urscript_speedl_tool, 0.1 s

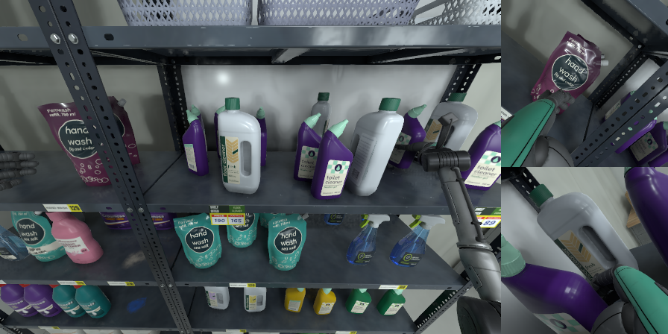R 559 211 569, -9 25 96, 100 1 9, 41, tips 15 17 124, 20 73 125, 3 74 125, -13 74 121, -28 73 109. L -386 143 242, 80 26 54, 56 1 -83, 96, tips 15 36 106, 21 -130 107, 4 -131 108, -13 -131 105, -30 -123 86. Base. Camera 298, 0 46 89, 100 0 0

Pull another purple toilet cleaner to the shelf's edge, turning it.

speedl(in_tool([-0.024, -0.045, -0.114, 0.66, -0.03, -0.15]), a=5) # right
rq_move(184) # right
set_thumb([0.000, 0.000, 0.000]) # right
set_index([0.000, 0.000, 0.000]) # right
set_middle([0.000, 0.000, 0.000]) # right
set_ring([0.000, 0.000, 0.000]) # right
set_little([0.000, 0.000, 0.000]) # right
speedl(in_tool([0.000, 0.000, 0.000, 0.00, 0.00, 0.00]), a=5) # left
rq_move(0) # left
set_thumb([0.000, 0.000, 0.000]) # left
set_index([0.000, 0.000, 0.000]) # left
set_middle([0.000, 0.000, 0.000]) # left
set_ring([0.000, 0.000, 0.000]) # left
set_little([0.000, 0.000, 0.000]) # left
set_base([0.000, 0.000, 0.00])
